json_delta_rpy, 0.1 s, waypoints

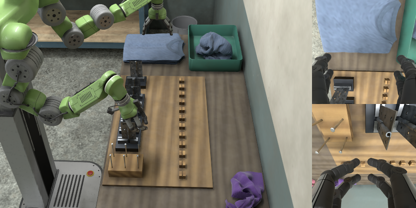R 517 -208 188, 42 0 -91, -1 100 0, 14, tips 18 -15 147, 18 15 146, -18 15 146, -18 -15 146. L 555 481 213, -1 7 -100, 100 0 -1, 126, tips 19 74 146, 18 -74 147, -18 -74 146, -18 74 147. Base. Camera 650 -1354 1369, -4 73 -68, 100 5 -2

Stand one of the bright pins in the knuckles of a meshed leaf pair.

{"right": {"position": {"x": -7.4, "y": -4.0, "z": 2.9}, "rotation": {"roll": 0.3, "pitch": 0.1, "yaw": 0.0}, "thumb": {"thumb_x": 0.0, "thumb_y": 0.7, "thumb_z": -0.3}, "index": {"index_x": 0.0, "index_y": -0.5, "index_z": -0.2}, "middle": {"middle_x": 0.0, "middle_y": -0.2, "middle_z": 0.1}, "ring": {"ring_x": 0.0, "ring_y": -0.5, "ring_z": 0.7}}, "left": {"position": {"x": -7.6, "y": -4.1, "z": 6.0}, "rotation": {"roll": 0.2, "pitch": -0.6, "yaw": 0.7}, "thumb": {"thumb_x": 0.0, "thumb_y": -0.4, "thumb_z": 0.9}, "index": {"index_x": 0.0, "index_y": 0.5, "index_z": -0.2}, "middle": {"middle_x": 0.0, "middle_y": 0.0, "middle_z": -0.2}, "ring": {"ring_x": 0.0, "ring_y": 0.0, "ring_z": -0.3}}, "base": {"forward": -44.0, "left": -23.2, "turn_left": 0.0}}
